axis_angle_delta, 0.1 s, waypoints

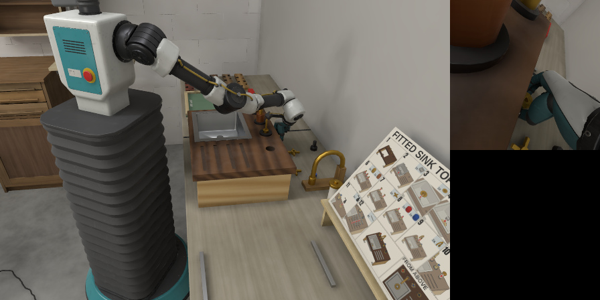R 469 -535 33, 0 0 -100, 86 50 0, 28, tips 15 25 124, 24 68 125, 6 68 125, -10 41 58, -22 41 52. Base. Camera -819 -781 786, 78 32 -54, 38 -93 1

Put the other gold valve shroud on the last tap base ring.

position: 0.1 0.9 3.7; rotation: -0.25 -0.63 -0.73 0.1; gripper: 1.4; thumb: 0.2 1.9 -0.6; index: -0.2 -1.1 -0.3; middle: 0.0 -1.1 -0.4; ring: 0.0 0.1 -0.2; little: 0.0 0.1 -0.2
base: -0.1 0.0 0.0
